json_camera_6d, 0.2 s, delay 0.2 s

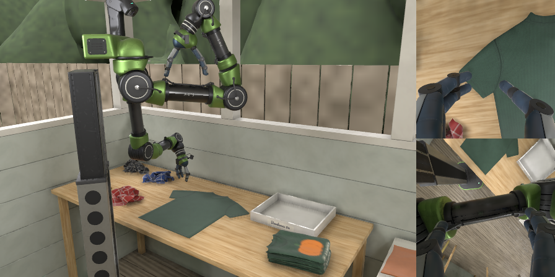R -82 -251 1297, 2 97 25, 97 -8 22, 126, tips 0 -75 146, 12 74 147, -12 74 147. L -151 238 2108, 4 94 34, 59 25 -77, 46, tips 0 32 145, 12 -31 146, -12 -31 146. Base. Camera 1659, -2 -97 -25
{"right": {"position": [-0.082, -0.251, 1.297], "rotation": [-0.228, -0.236, 0.945, 0.973, -0.076, 0.216], "gripper": 0.126, "thumb": [0.000, -0.075, 0.146], "index": [0.012, 0.074, 0.147], "middle": [-0.012, 0.074, 0.147]}, "left": {"position": [-0.151, 0.238, 2.108], "rotation": [0.806, -0.229, 0.545, 0.590, 0.250, -0.767], "gripper": 0.046, "thumb": [0.000, 0.032, 0.145], "index": [0.012, -0.031, 0.146], "middle": [-0.012, -0.031, 0.146]}, "base": [0.000, 0.000, 0.000]}

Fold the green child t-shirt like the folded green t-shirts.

{"right": {"position": [-0.082, -0.251, 1.297], "rotation": [-0.228, -0.236, 0.945, 0.973, -0.077, 0.216], "gripper": 0.126, "thumb": [0.000, -0.075, 0.146], "index": [0.012, 0.074, 0.147], "middle": [-0.012, 0.074, 0.147]}, "left": {"position": [-0.189, 0.245, 2.109], "rotation": [0.662, -0.221, 0.716, 0.749, 0.165, -0.642], "gripper": 0.046, "thumb": [0.000, 0.032, 0.145], "index": [0.012, -0.032, 0.146], "middle": [-0.012, -0.032, 0.146]}, "base": [0.000, 0.000, 0.000]}
